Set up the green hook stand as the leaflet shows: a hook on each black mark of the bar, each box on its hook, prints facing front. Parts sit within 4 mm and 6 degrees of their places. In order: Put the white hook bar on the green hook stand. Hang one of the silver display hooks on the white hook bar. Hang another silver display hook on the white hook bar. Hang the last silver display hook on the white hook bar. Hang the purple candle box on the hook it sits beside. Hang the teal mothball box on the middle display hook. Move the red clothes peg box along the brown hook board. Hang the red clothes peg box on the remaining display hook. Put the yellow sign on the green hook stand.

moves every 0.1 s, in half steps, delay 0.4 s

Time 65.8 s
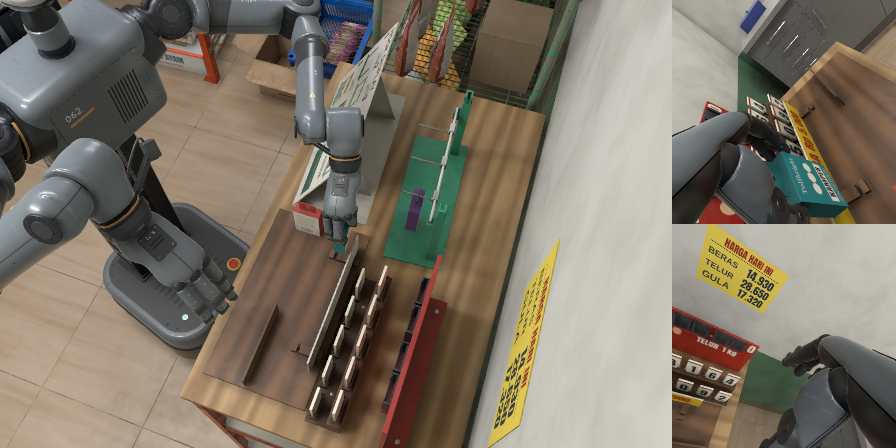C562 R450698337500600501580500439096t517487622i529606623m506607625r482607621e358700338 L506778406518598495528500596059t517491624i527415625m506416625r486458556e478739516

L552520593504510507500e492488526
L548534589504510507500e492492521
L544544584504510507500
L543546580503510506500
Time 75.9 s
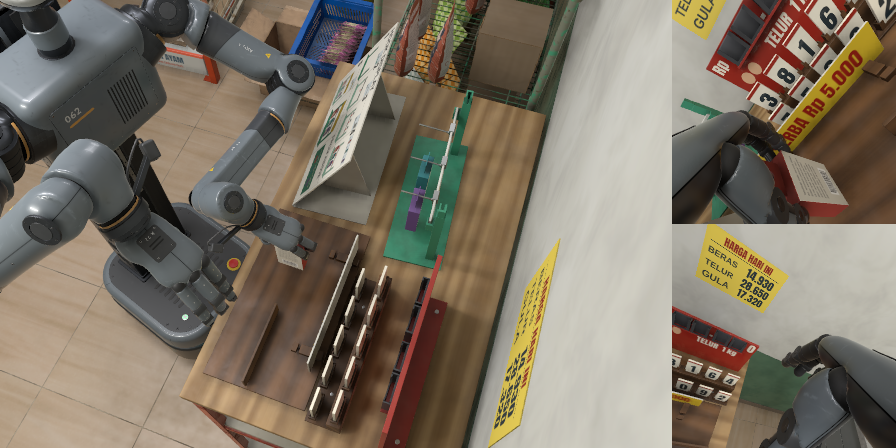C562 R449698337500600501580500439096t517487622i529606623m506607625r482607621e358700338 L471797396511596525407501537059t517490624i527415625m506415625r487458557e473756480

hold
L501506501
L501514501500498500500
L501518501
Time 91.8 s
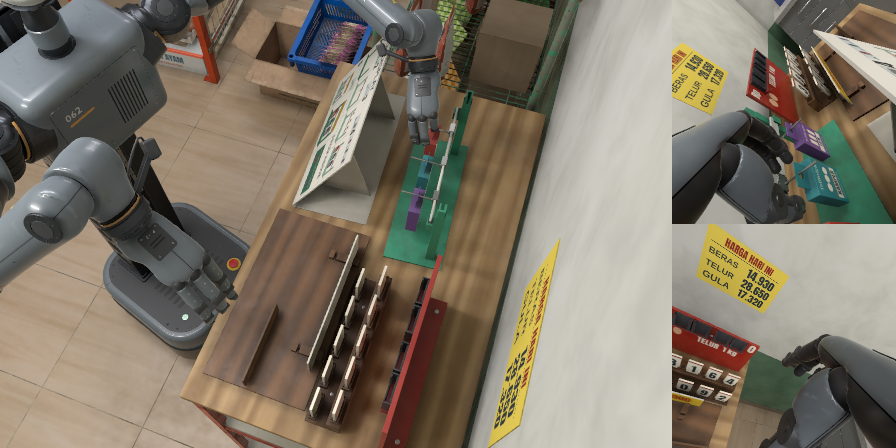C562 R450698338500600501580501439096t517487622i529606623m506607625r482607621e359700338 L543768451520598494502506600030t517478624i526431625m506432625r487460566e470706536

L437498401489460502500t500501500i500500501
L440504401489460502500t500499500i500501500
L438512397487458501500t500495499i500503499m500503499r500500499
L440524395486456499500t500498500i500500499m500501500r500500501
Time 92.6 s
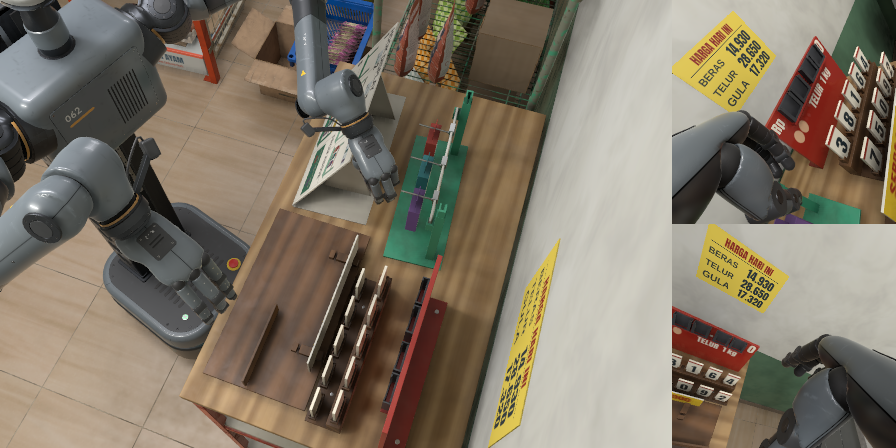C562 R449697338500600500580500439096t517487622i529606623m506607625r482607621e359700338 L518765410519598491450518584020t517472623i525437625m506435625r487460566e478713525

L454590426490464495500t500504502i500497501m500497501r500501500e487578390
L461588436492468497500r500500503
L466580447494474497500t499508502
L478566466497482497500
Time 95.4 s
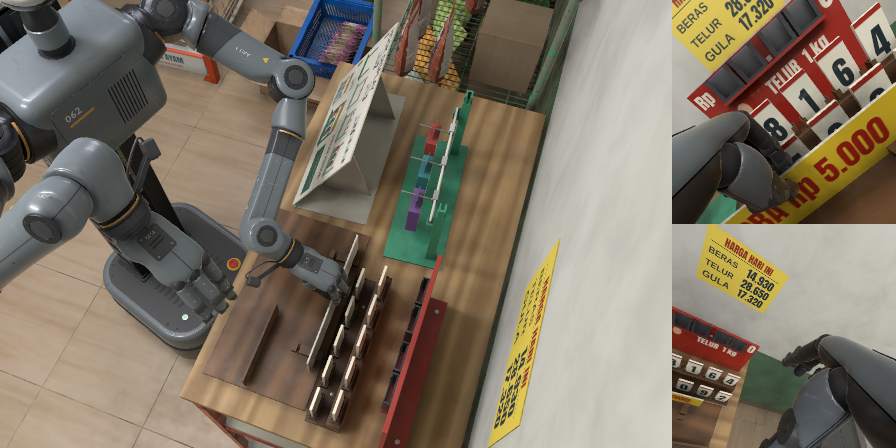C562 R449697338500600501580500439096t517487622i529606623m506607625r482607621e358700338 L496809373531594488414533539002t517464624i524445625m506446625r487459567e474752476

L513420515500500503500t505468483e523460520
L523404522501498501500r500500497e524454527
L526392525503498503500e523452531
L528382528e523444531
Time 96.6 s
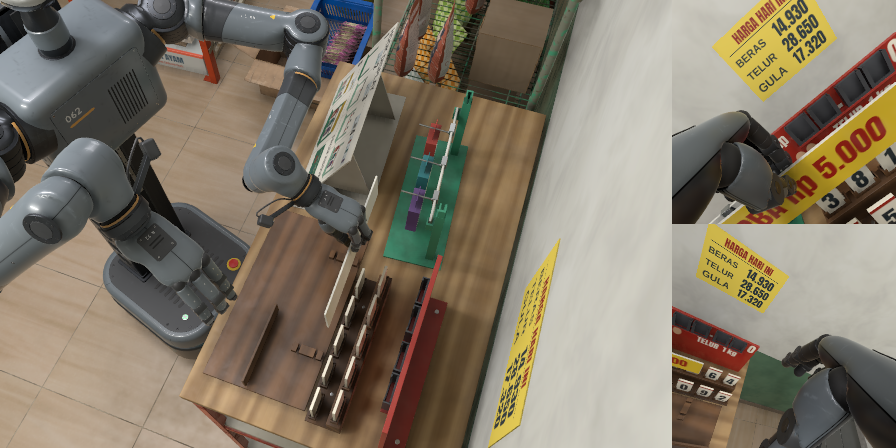C562 R450697338500600501580500439096t517487622i529606623m506607625r482607621e358700338 L507760384527596490412529537000t517460623i524446624m506446624r487458557e484729490

L580460582501496504500e493474566
L584482586e487476563
L588494588503498503500e486484562
L588506588501498504500e485492554
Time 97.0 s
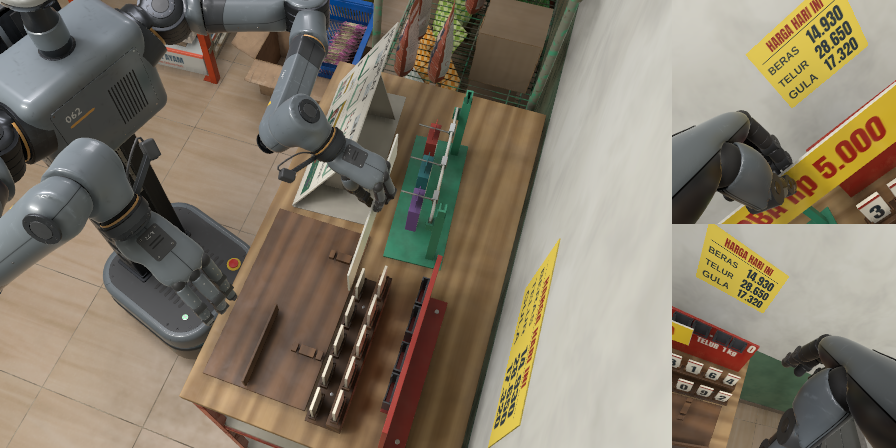C562 R449697338500600501580500439096t517487622i529606623m506607625r482607621e359700338 L518740395523597492410525536000t517460623i524446624m506446624r486458556e485720499

L586512586501498504500e483490550
L584522586
L584530586500498503500
L574534576500498503500
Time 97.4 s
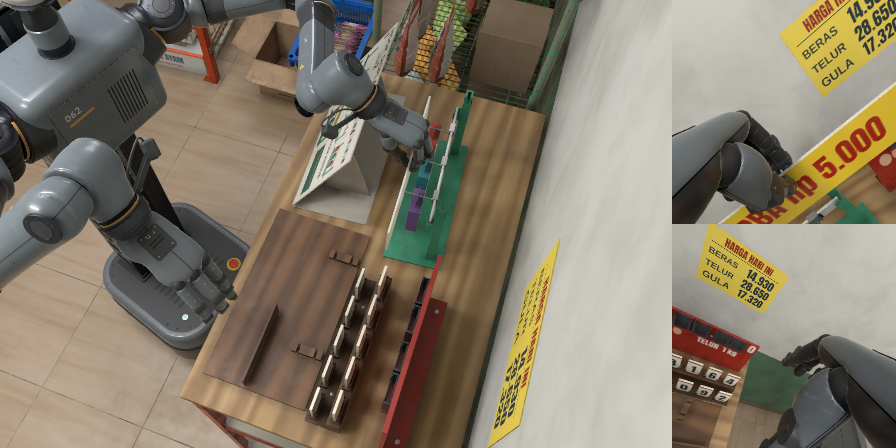C562 R450698338500600501580500439096t517487622i529606623m506607625r482607621e358700338 L536735413520598494409521535000t517460623i524446624m506446624r486457556e482715512

L559536562501498501500
L539534540
L520532519
L505522506
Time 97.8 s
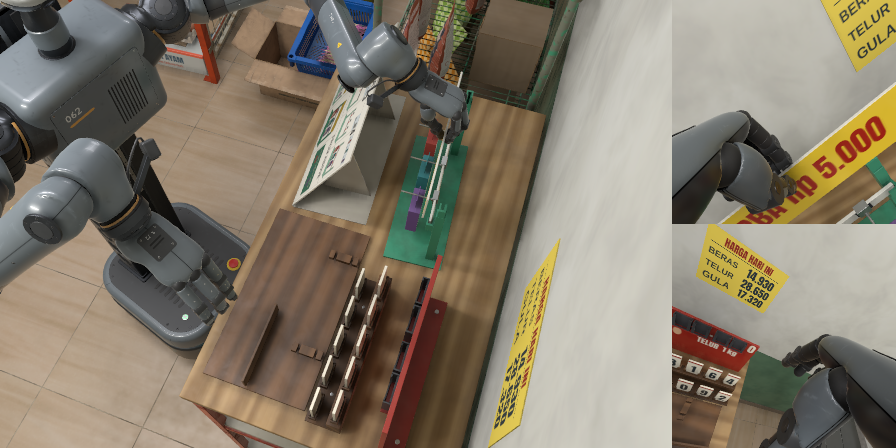C562 R450698338500600501580500439096t517487622i529606623m506607625r482607621e358700338 L555740432517598495408518534000t517460623i524446624m506446624r486457556e479714522

L499510501
hold
hold
hold
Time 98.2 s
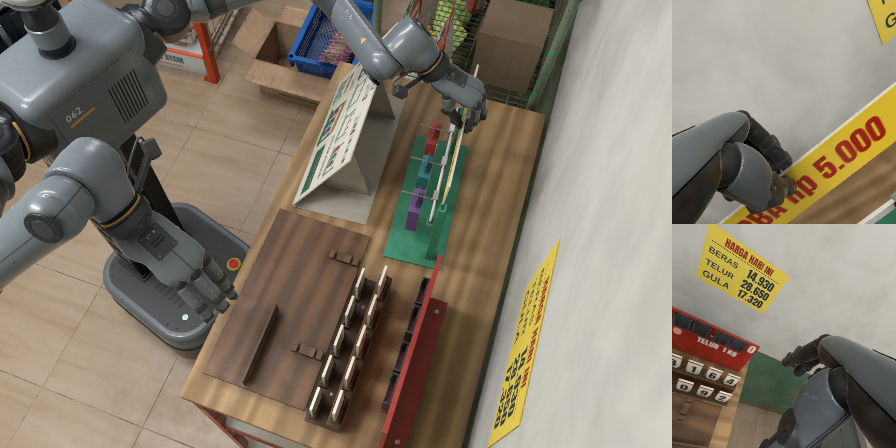C562 R450697338500600501580500439096t517487622i529606623m506607625r482607621e359700338 L564747442516599495407517533000t517460623i524446624m506446624r486457556e478716524

L500502500500500497500
L497504500499500493500
L496506501502500493500
L497506503
L499508501
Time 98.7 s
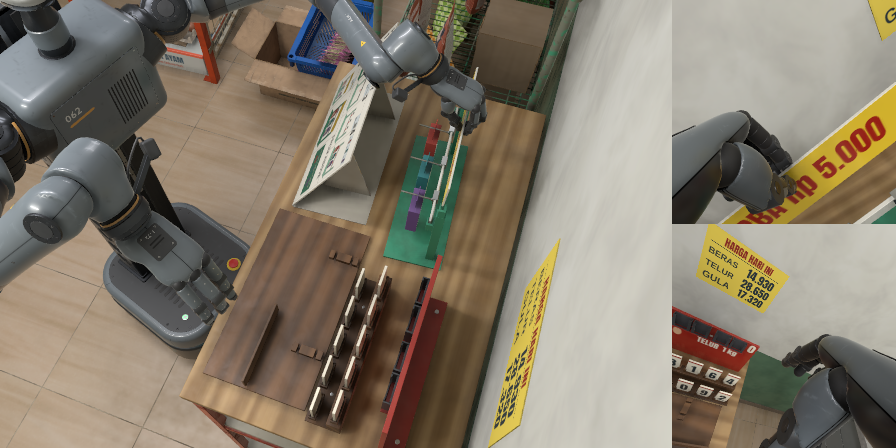C562 R450697338500600501580500439096t517487622i529606623m506607625r482607621e358700338 L564749442517599496407517533000t517460623i524446624m506446624r486457556e478717525

L499508499
L499506496
L499504493t506468483i498520491
L497504494
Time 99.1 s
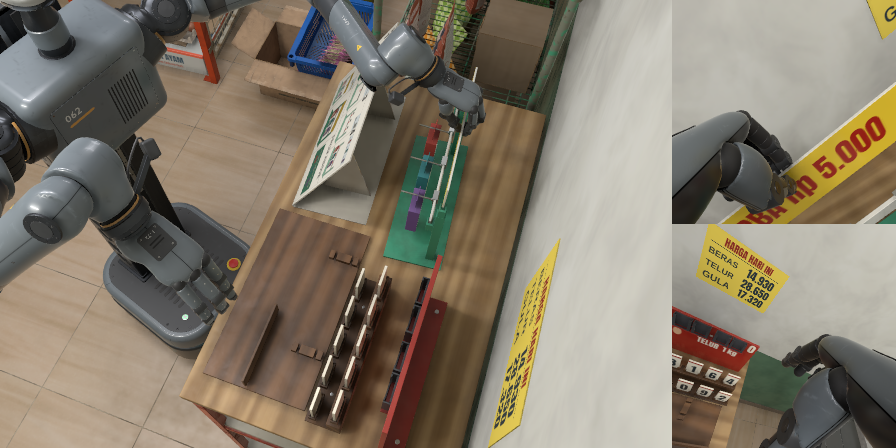C562 R450697338500600501580500439096t517487622i529606623m506607625r482607621e358700338 L564750442520598496408520533000t517460623i524446624m506446624r486457556e477717526

L497504497
L499508499
L500508500
L500510500497500500500
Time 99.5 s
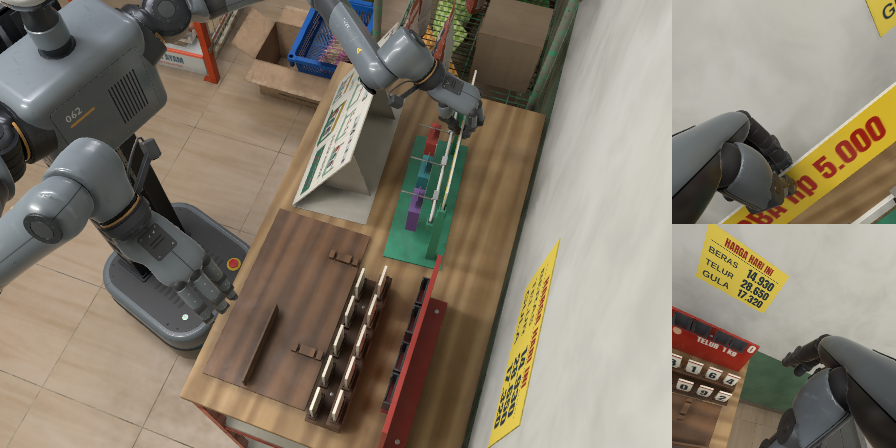C562 R450697338500600501580500439096t517487622i529606623m506607625r482607621e359700338 L564752441520598496408520533000t517460623i524446625m506446624r486457556e477718526

L500510503
L500510503497500500500
L500510503499500501500
L501508501499500501500
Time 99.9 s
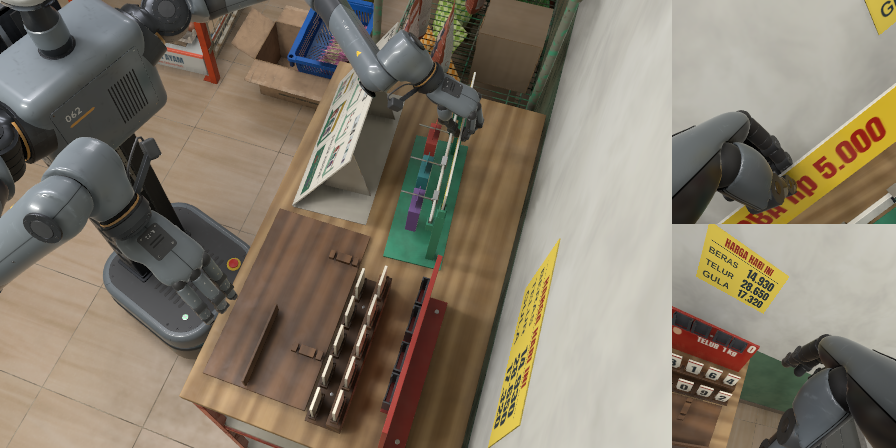C562 R450697338500600501580500439096t517487622i529606623m506607625r482607621e359700338 L564753441520598496408520533000t517460623i524446625m506447623r486457556e477718525

L500508500
L499510501
L499510501
hold
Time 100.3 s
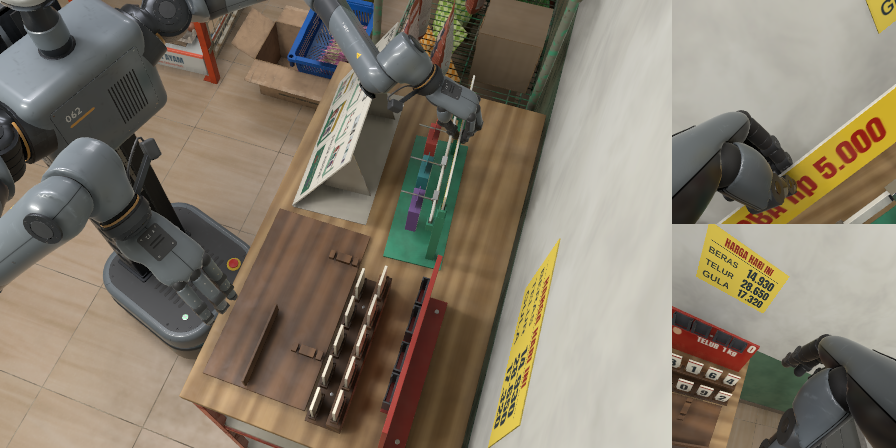C562 R450697338500600501580500439096t517487622i529606623m506607625r482607621e359700338 L564756441520598494408521533000t517460623i524446625m506447623r486457556e477719526

L500502500
Lt506468483i498520490m500515492
hold
hold
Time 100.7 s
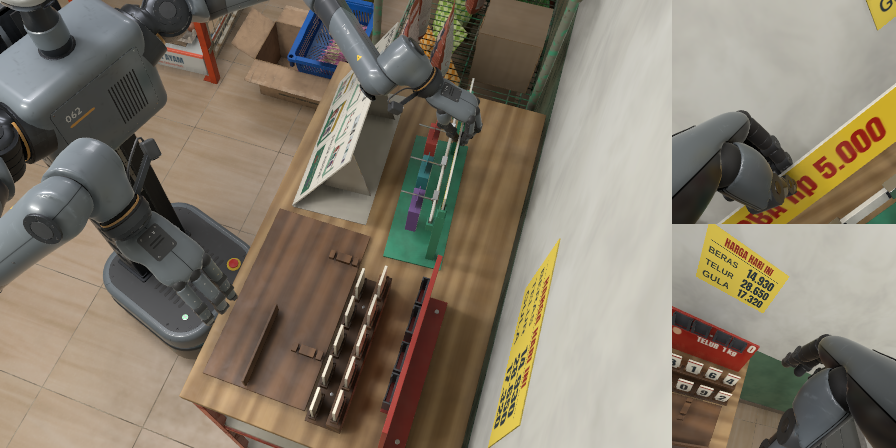C562 R450697338500600501580500439096t517487622i529606623m506607625r482607621e358700338 L564758441520598494408521533000t517460623i524446625m506447624r486457556e477720527

Lt503481492i499511495m500508496
Lt500498500i500501500m500501500
Lt500501500i500499500m500499500
Lt500501500i500498500m500498500
Lt500501499i500498499m500498499
Lt500502500i500498500m500497500
Lt500507500i501491500m500492500r500501503
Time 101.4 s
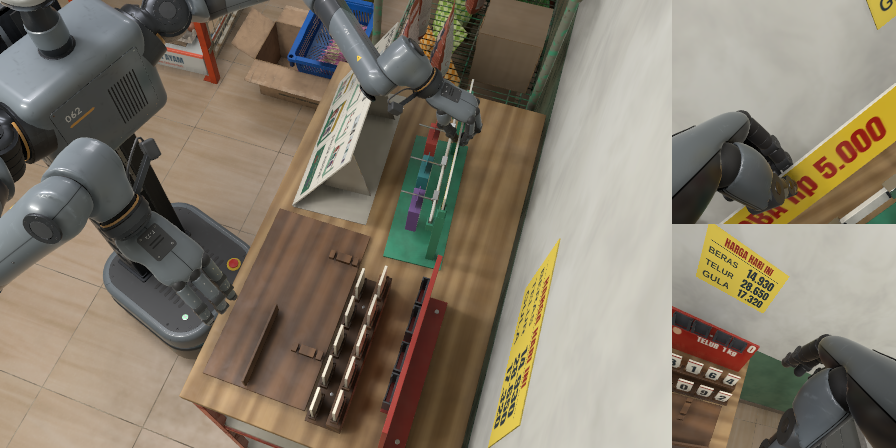C562 R450697338500600501580500439096t517487622i529606623m506607625r482607621e358700338 L564758441520598494408521533000t517462623i524445625m506446624r486457556e477720527

Lt500507500i501493500r500501505
Lt500505500r500501505
Lr500501506
Lr500501505
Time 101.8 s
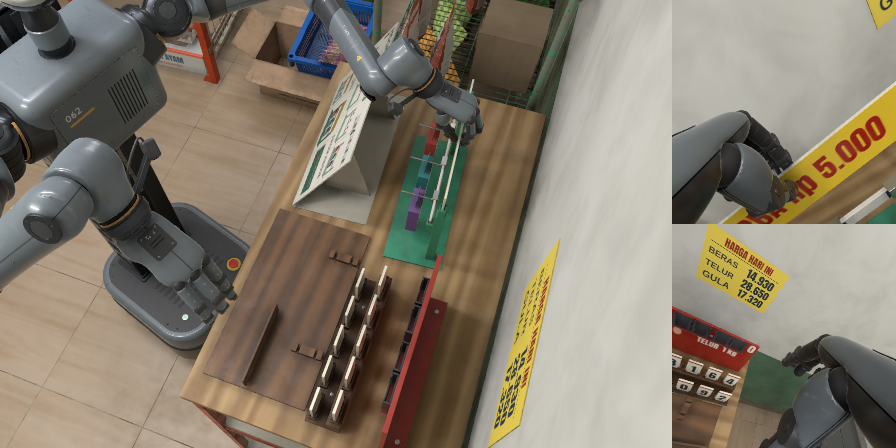C562 R450698338500600501580500439096t517487622i529606623m506607625r482607621e358700338 L564758441520598494408520533005t517464623i524443625m506443624r486458556e477720527

Lr500501504
hold
Lr500500501
Lr500500501
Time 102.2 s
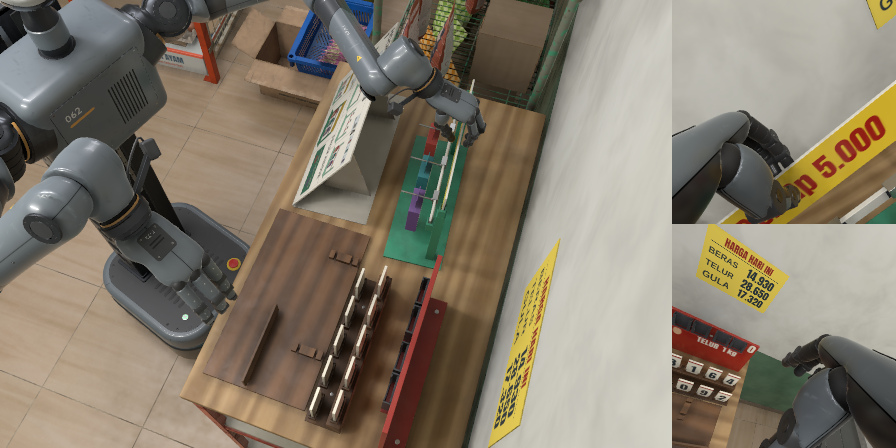C562 R450697338500600501580500439096t517487622i529606623m506607625r482607621e359700338 L564758441520598494408521533018t517470623i525436624m506436624r487459564e477720527

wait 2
L500476500
L499452501e499476501
L496438501
L487440504
L464452511
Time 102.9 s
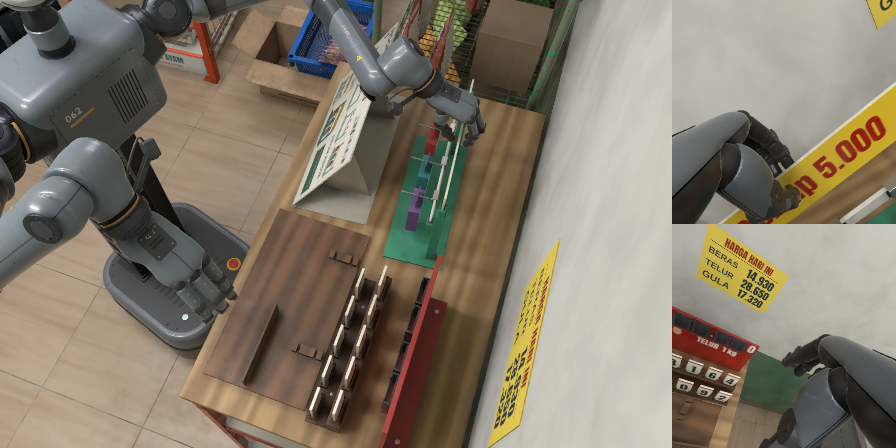C562 R450697338500600501580500439096t517487622i529606623m506607625r482607621e359700338 L564758441520598494408521533018t517470623i525436624m506436624r487460567e477720527

L438468518
L418480526
L411486527
L425492522
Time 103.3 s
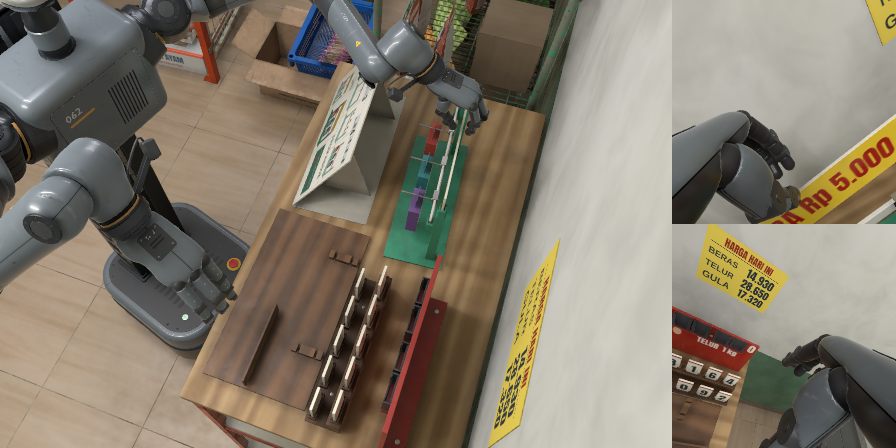C562 R450697337500600501580500439096t517487622i529606623m506607625r482607621e359700338 L562745442520598494408521532018t517470623i525436624m506436624r487460567e476714529

L448496515
L473500506
hold
L500502500
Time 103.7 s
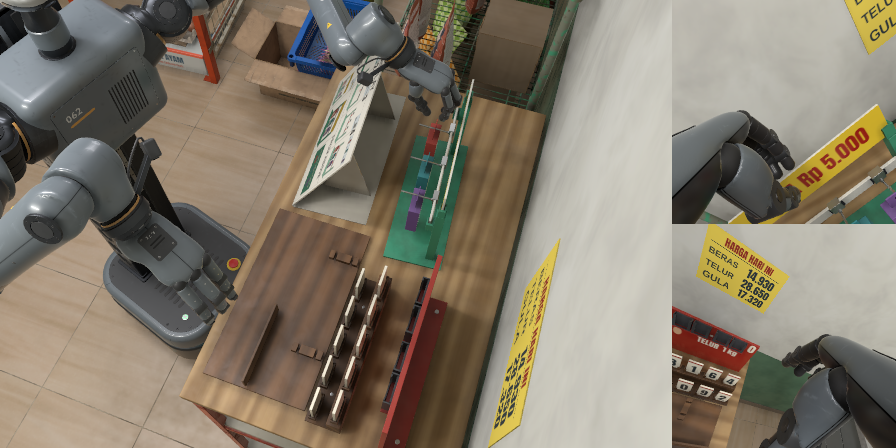C562 R450697338500600501580501439096t517487622i529606623m506607625r482607621e359700338 L547741447520598493408521532018t517470623i525436624m506436624r487460567e469707538

hold
hold
hold
hold
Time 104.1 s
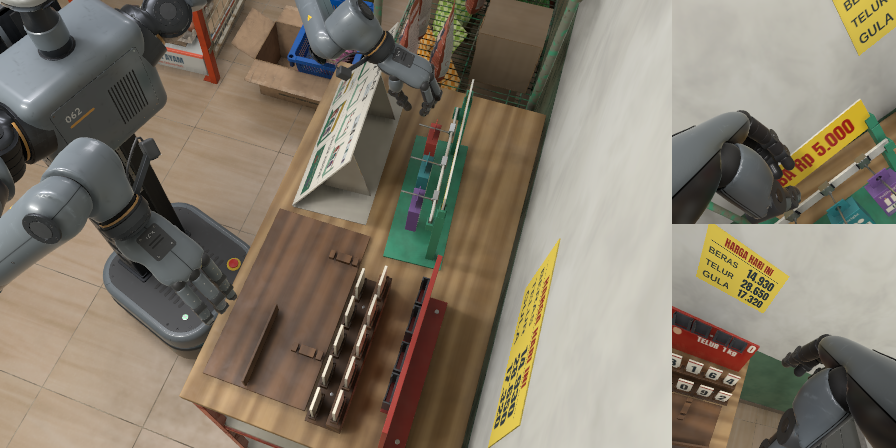C562 R450698338500600501580500439096t517487622i529606623m506607625r482607621e359700338 L540741449520598494408521532018t517470623i525436624m506436624r487460567e464703542

hold
hold
hold
hold
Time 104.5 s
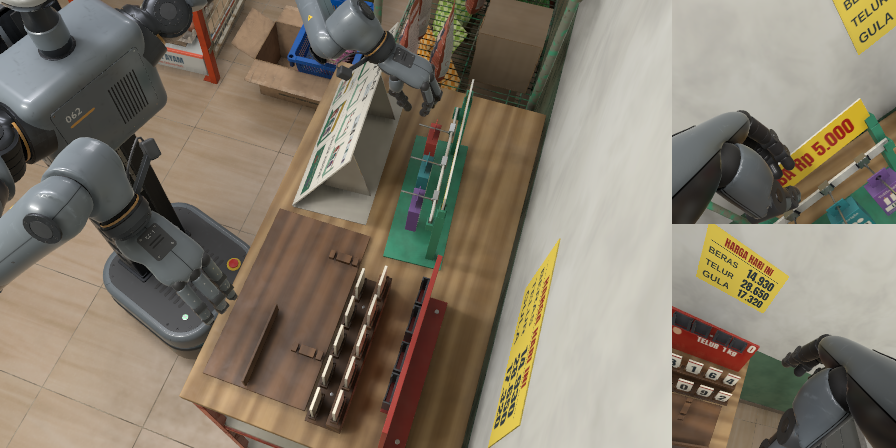C562 R449697338500600501580500439096t517487622i529606623m506607625r482607621e359700338 L540741449519598494408520532018t517470623i525436624m506436624r487460567e464703542

hold
hold
hold
hold
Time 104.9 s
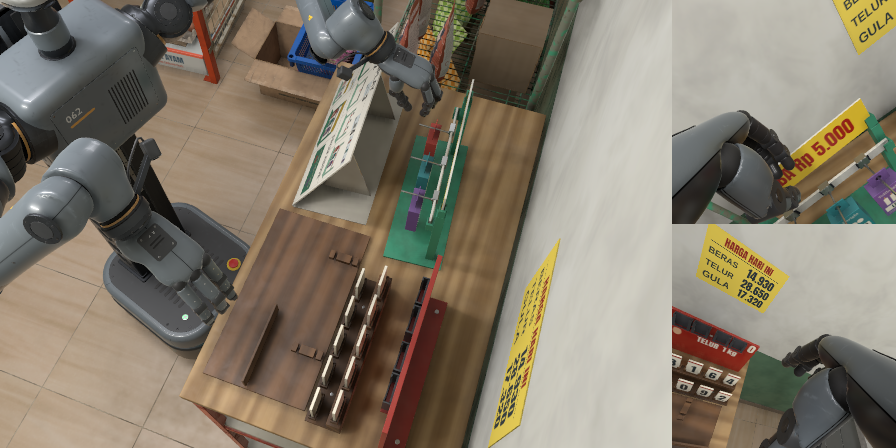C562 R450697338500600501580500439096t517487622i529606623m506607625r482607621e359700338 L540741449519598494408520532018t517470623i525436624m506436624r487460567e464703542

hold
hold
hold
hold
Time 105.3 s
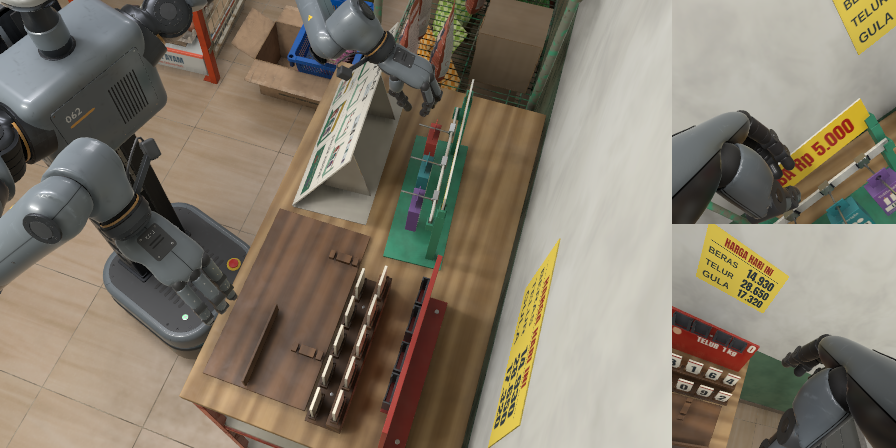C562 R450697338500600501580500439096t517487622i529606623m506607625r482607621e359700338 L540741449519598494408520532018t517470623i525436624m506436624r487460567e464703542

done
